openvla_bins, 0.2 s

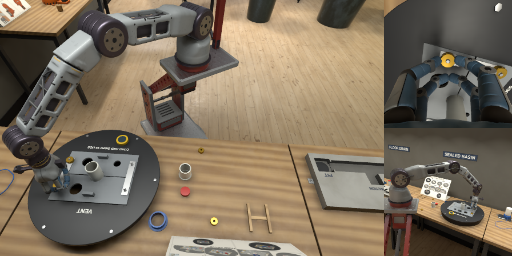R -480 202 795, -3 66 75, -24 -74 63, 22, tips 18 -18 147, 18 19 146, -18 8 143, -18 -5 142. Base. Camera 836, 3 -66 -75

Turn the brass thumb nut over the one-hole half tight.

127 133 124 125 185 193 14 128 128 128 128 130 128 128 128 128 128 128 128 128 128 128
